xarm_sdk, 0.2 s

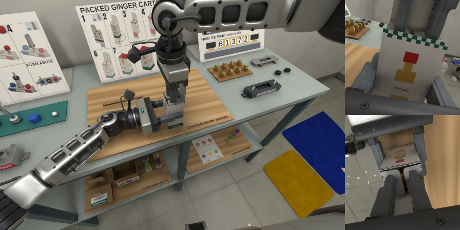R 437 -60 144, 0 0 -100, 99 17 0, 21. L 441 -74 82, 17 -99 0, -99 -17 0, 55. Base. Head -9 51. Camera 115 -12 453, 62 -10 -78, -16 -99 0
right.set_servo_cartesian([437.2, -60.0, 143.7, 179.9, 0.3, 99.8])
right.set_gripper_position(159)
left.set_servo_cartesian([440.5, -73.7, 82.2, 96.4, -89.8, 3.1])
left.set_gripper_position(425)
base.move(0.0, 0.0, 0.0)
head.move(-9.0, 50.9)

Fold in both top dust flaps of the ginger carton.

right.set_servo_cartesian([437.1, -59.9, 140.5, 179.8, 0.2, 99.7])
right.set_gripper_position(157)
left.set_servo_cartesian([440.6, -73.7, 81.4, 153.7, -89.6, -54.1])
left.set_gripper_position(348)
base.move(-0.1, 0.0, 0.0)
head.move(-8.9, 50.8)
